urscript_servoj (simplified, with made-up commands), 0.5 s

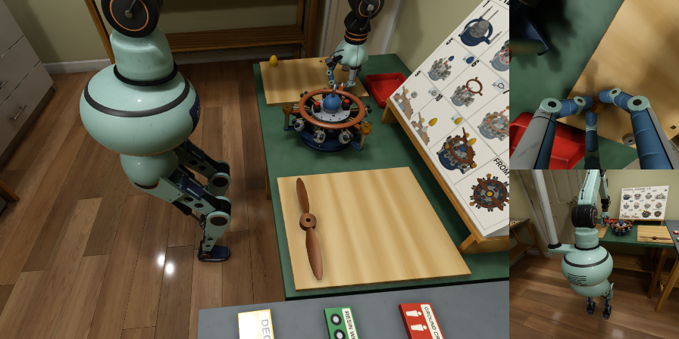R joints -1 41 92 6 40 -96, 522 26 831, -2 7 -100, -3 100 7, 16, tips 0 -11 142, 18 6 145, -18 5 145. Torso joints 268. Base. Camera 204 -758 1342, 2 67 -74, 100 -8 -4
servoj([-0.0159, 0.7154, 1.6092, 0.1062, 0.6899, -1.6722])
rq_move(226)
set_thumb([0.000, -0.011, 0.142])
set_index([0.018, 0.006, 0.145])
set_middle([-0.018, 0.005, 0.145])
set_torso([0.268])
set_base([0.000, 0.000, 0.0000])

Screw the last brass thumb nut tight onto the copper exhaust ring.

servoj([-0.0174, 0.7056, 1.6127, 0.1054, 0.6962, -1.6697])
rq_move(253)
set_index([0.006, 0.003, 0.140])
set_middle([-0.005, 0.003, 0.140])
set_base([0.000, 0.000, 0.0001])
